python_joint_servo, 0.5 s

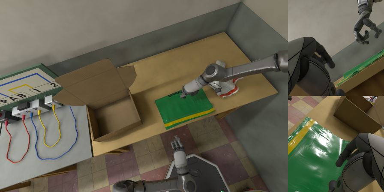R joints 94 47 -129 90 -2 23 81, 618 -93 891, -1 1 -100, 9 100 1, 18, tips 16 27 122, 18 75 124, 7 47 80, -11 43 71. L joints 26 37 -103 112 -76 -98 110, 400 81 840, 84 -9 -53, -53 6 -85, 31, tips 14 -18 123, 16 -84 125, 6 -47 81, -11 -44 71. Torso joints 739. Base. Camera 343 195 1693, 43 -2 -90, -30 -94 -12
right.servo_j([1.641, 0.825, -2.244, 1.570, -0.030, 0.410, 1.411])
right.gripper.move(0.018)
right.move_thumb(0.016, 0.027, 0.122)
right.move_index(0.018, 0.075, 0.124)
right.move_middle(0.007, 0.047, 0.080)
right.move_ring(-0.011, 0.043, 0.071)
left.servo_j([0.452, 0.653, -1.802, 1.947, -1.320, -1.707, 1.920])
left.gripper.move(0.031)
left.move_thumb(0.014, -0.018, 0.123)
left.move_index(0.016, -0.084, 0.125)
left.move_middle(0.006, -0.047, 0.081)
left.move_ring(-0.011, -0.044, 0.071)
torso.move(0.739)
base.move(0.000, 0.000, 0.000)

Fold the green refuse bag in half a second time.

right.servo_j([1.603, 0.586, -2.240, 1.182, 0.069, 0.581, 1.436])
right.move_thumb(0.016, 0.026, 0.122)
right.move_index(0.018, 0.074, 0.124)
left.servo_j([0.452, 0.653, -1.802, 1.948, -1.321, -1.707, 1.918])
left.move_index(0.016, -0.084, 0.124)
